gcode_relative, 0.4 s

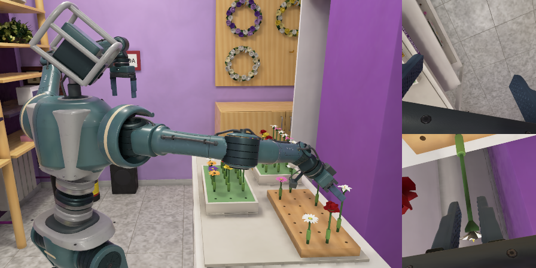R 478 -720 181, 40 -58 -71, 81 58 -1, 22. L 374 164 465, 0 0 -100, 0 100 0, 110. Base. Camera -521 -837 639, 80 54 -26, 55 -83 0

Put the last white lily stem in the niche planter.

T1 G91 G1 X8.4 Y-12.5 Z-14.8
